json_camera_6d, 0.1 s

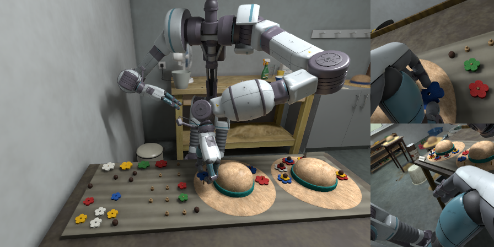R -83 -126 1097, 58 34 74, 65 35 -67, 119, tips 21 -14 152, 30 130 154, 6 130 155. L 72 204 732, -10 93 36, -37 -37 85, 17, tips 25 -32 133, 26 -84 135, 9 -54 90. Base. Camera 541, -1 -91 -41
{"right": {"position": [-0.083, -0.126, 1.097], "rotation": [0.487, -0.873, 0.018, 0.651, 0.350, -0.674], "gripper": 0.119, "thumb": [0.021, -0.014, 0.152], "index": [0.030, 0.130, 0.154], "middle": [0.006, 0.130, 0.155]}, "left": {"position": [0.072, 0.204, 0.732], "rotation": [-0.922, 0.046, -0.383, -0.373, -0.367, 0.852], "gripper": 0.017, "thumb": [0.025, -0.032, 0.133], "index": [0.026, -0.084, 0.135], "middle": [0.009, -0.054, 0.090]}, "base": [0.000, 0.000, 0.000]}

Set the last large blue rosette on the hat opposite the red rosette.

{"right": {"position": [-0.083, -0.126, 1.097], "rotation": [0.488, -0.873, 0.018, 0.651, 0.350, -0.674], "gripper": 0.119, "thumb": [0.021, -0.014, 0.152], "index": [0.030, 0.130, 0.154], "middle": [0.006, 0.130, 0.155]}, "left": {"position": [0.070, 0.211, 0.738], "rotation": [-0.922, 0.046, -0.384, -0.373, -0.369, 0.852], "gripper": 0.016, "thumb": [0.025, -0.032, 0.133], "index": [0.026, -0.083, 0.134], "middle": [0.009, -0.054, 0.090]}, "base": [0.000, 0.000, 0.000]}
